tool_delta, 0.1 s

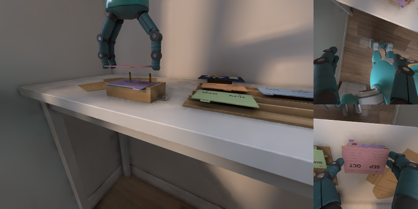R -59 6 288, -1 100 -1, -94 -1 35, 103, tips 0 -61 146, 12 61 147, -12 58 147. L -210 -115 125, 0 100 0, 98 0 -22, 126, tips 0 75 145, 12 -74 147, -12 -74 147. Base. Camera 88, 0 35 94, 100 0 0

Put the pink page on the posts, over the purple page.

R499502513499500500485t500506501i500493501m500497501 L500501500 B500500500
